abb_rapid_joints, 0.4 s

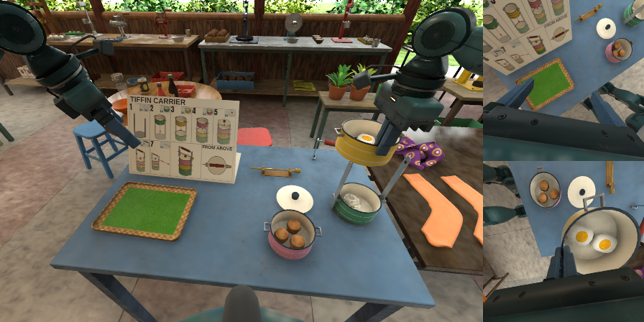R joints 102 56 -86 96 99 -103 -45, 467 -295 1128, -1 1 -100, 100 -6 -2, 4. L joints 95 60 -75 98 100 -86 -10, 502 255 1152, 23 -31 -92, -77 -64 2, 109. Torso joints 451. Base. Head 0 40. Camera 114 0 1389, 77 0 -64, 0 -100 0
T_ROB_R: MoveAbsJ [102.0,55.6,-86.4,95.5,99.3,-103.0,-45.1], vmax, fine, tool0;
T_ROB_R: g_MoveTo 3.5;
T_ROB_L: MoveAbsJ [95.1,59.5,-75.2,98.4,100.3,-86.4,-9.6], vmax, fine, tool0;
T_ROB_L: g_MoveTo 109.5;
Set_torso [451.1];
Set_base [0.0,0.0,0.0];
Set_head [0.1,40.0];

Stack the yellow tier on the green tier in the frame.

T_ROB_R: MoveAbsJ [101.9,60.2,-88.1,88.9,96.1,-102.6,-57.4], vmax, fine, tool0;
T_ROB_R: g_MoveTo 0.0;
T_ROB_L: MoveAbsJ [95.0,59.6,-75.2,98.4,100.3,-86.3,-9.6], vmax, fine, tool0;
Set_head [0.2,40.0];
